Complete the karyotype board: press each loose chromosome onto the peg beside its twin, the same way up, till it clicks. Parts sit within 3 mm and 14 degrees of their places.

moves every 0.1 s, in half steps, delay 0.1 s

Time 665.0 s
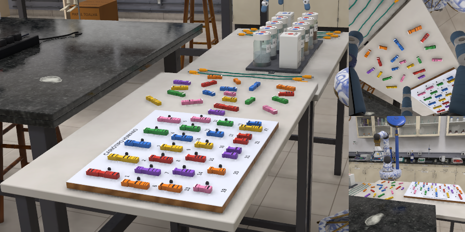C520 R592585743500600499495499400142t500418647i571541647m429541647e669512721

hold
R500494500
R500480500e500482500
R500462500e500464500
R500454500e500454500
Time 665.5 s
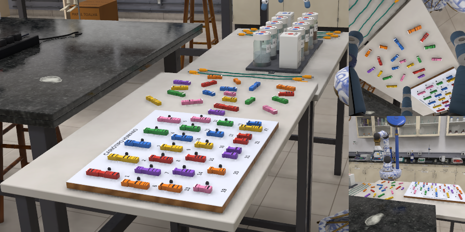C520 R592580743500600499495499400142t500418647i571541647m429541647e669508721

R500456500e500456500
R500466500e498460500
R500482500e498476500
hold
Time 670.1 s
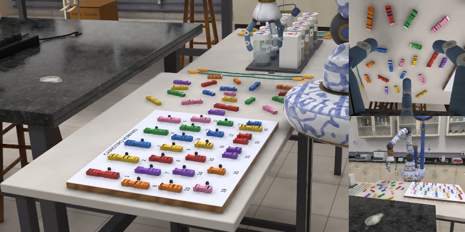C520 R573614710500600499422499437094t500441647i546527647m454527647e608502654

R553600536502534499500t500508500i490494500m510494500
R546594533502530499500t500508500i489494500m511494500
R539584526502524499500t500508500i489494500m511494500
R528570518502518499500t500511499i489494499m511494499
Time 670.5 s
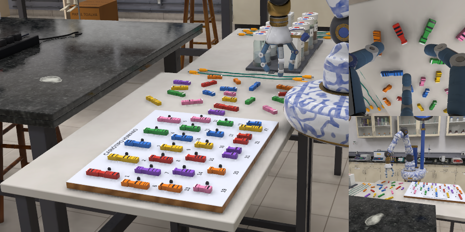C520 R583635717500600499410500457068t500452647i534519647m466519647e595507667

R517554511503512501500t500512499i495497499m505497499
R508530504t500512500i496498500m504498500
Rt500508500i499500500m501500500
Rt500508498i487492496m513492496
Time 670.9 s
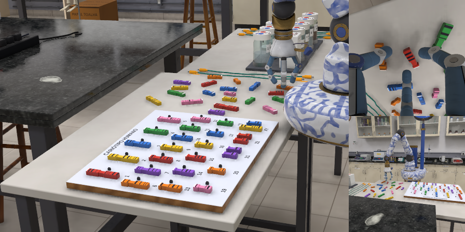C520 R587644719500600500407500464046t500467647i526515647m474515647e591512677

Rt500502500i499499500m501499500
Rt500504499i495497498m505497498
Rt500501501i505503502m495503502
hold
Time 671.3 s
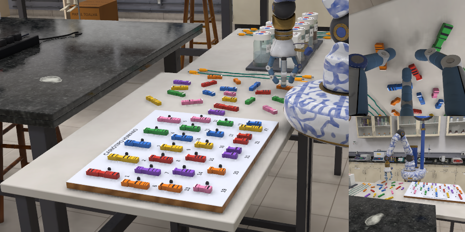C520 R587644719500600500407500464034t500471646i520512645m480512645e591512677

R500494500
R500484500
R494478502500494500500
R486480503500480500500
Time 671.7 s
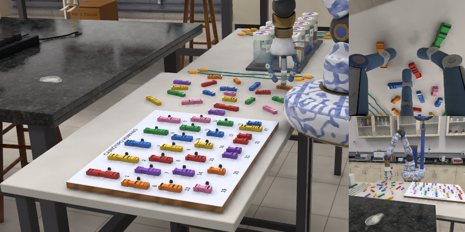C520 R587642719500600500407500463040t500471646i524514647m476514647e592511676

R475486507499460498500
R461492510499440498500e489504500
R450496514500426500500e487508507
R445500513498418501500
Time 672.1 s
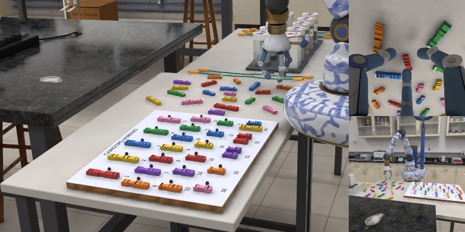C520 R579639721500600500429500429041t500471646i524514647m476514647e591511675

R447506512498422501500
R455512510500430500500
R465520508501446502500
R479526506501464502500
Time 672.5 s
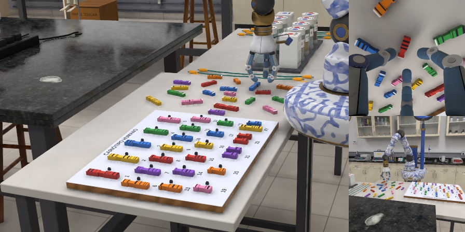C520 R569642723500600500473500404041t500471646i524514647m476514647e589514679

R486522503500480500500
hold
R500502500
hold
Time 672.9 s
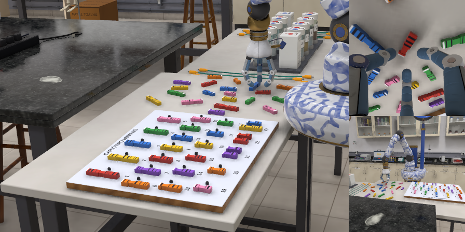C520 R568645723500600500482500402041t500471646i524514647m476514647e587516681

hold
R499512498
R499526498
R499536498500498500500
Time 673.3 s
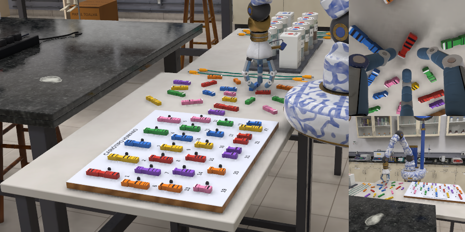C520 R568646723500600500481500402041t500471646i524514647m476514647e587516682

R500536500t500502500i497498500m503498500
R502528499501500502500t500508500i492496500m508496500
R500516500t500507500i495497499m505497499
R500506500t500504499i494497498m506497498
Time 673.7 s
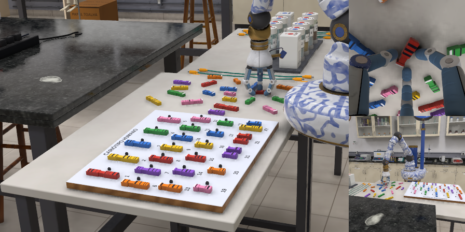C520 R568653723500600500482500402031t500476647i520512647m480512647e585520686

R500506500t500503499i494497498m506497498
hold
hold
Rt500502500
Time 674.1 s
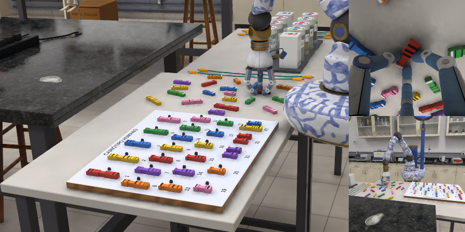C520 R568653723500600501482501402020t500480645i514509645m486508645e585520687

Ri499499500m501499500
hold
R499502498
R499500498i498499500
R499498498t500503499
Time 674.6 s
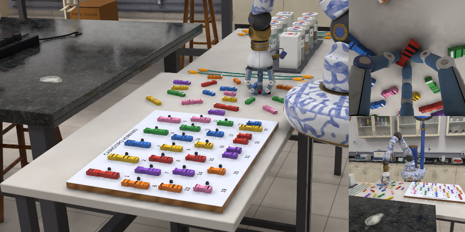C520 R568653723500600501482501402019t500480646i514508645m486508645e585520687

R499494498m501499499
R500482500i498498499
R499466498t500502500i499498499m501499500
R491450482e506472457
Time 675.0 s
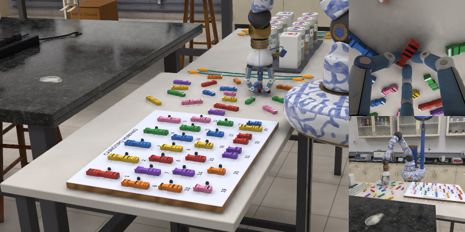C520 R568651723500600500482500402018t500481646i513509645m487508644e585519686

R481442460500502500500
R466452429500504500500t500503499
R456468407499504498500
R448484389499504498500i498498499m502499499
